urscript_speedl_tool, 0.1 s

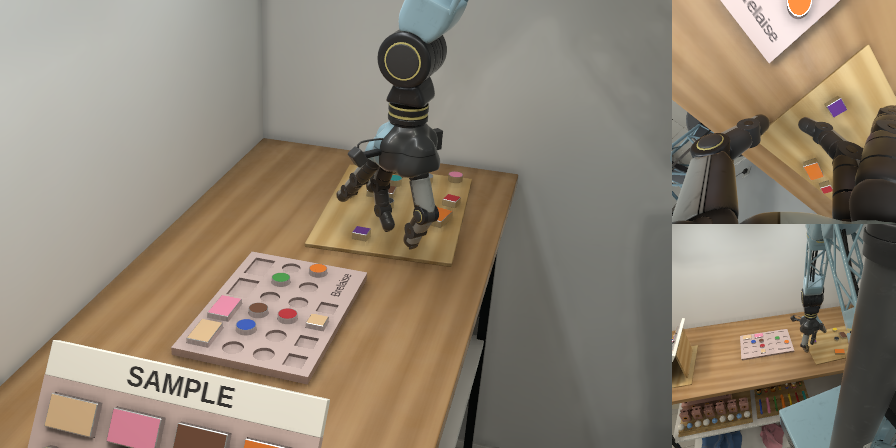R 118 628 1226, 0 100 0, -52 0 85, 39, tips 0 -32 176, 30 122 159, 0 30 179, -30 124 157. Camera 694, 1 46 89, 100 -3 0

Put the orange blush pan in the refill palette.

speedl(in_tool([-0.213, 0.095, 0.013, -0.02, 0.04, -0.77]), a=5)
rq_move(189)
set_thumb([0.000, 0.000, 0.000])
set_index([0.000, 0.000, 0.000])
set_middle([0.000, 0.000, 0.000])
set_ring([0.000, 0.000, 0.000])
